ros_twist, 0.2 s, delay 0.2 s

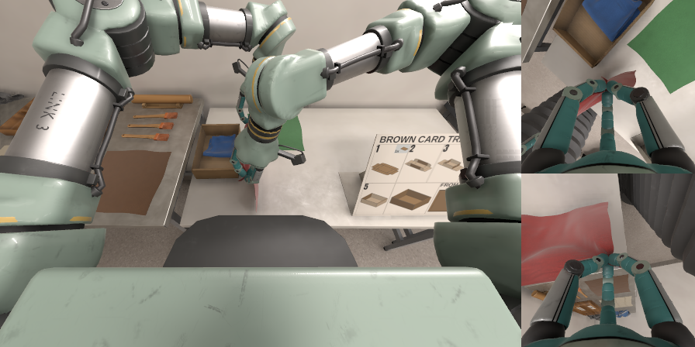R 336 32 1046, 0 24 -97, -71 69 17, 1, tips 0 -7 147, 7 5 147, -9 5 147. L 544 33 1048, 0 25 -97, 97 -25 -6, 3, tips 0 6 147, 9 -7 148, -10 -7 145. Base. Head 0 57. Camera 97 -1 1421, 54 0 -84, 0 -100 0

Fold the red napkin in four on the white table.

right_twist: {linear: {x: 0.002, y: 0.019, z: 0.017}, angular: {x: 0.04, y: 0.00, z: 0.00}}
right_gripper: {position: 0.006}
right_thumb: {thumb_x: 0.000, thumb_y: 0.000, thumb_z: 0.000}
right_index: {index_x: 0.000, index_y: 0.000, index_z: 0.000}
right_middle: {middle_x: 0.000, middle_y: 0.000, middle_z: 0.000}
left_twist: {linear: {x: -0.002, y: 0.020, z: 0.018}, angular: {x: 0.02, y: 0.00, z: 0.01}}
left_gripper: {position: 0.001}
left_thumb: {thumb_x: 0.000, thumb_y: 0.000, thumb_z: 0.000}
left_index: {index_x: 0.000, index_y: 0.000, index_z: 0.000}
left_middle: {middle_x: 0.000, middle_y: 0.000, middle_z: 0.000}
cmd_vel: {linear: {x: 0.000, y: 0.000}, angular: {z: 0.00}}
head: {pan: 0.00, tilt: 0.00}
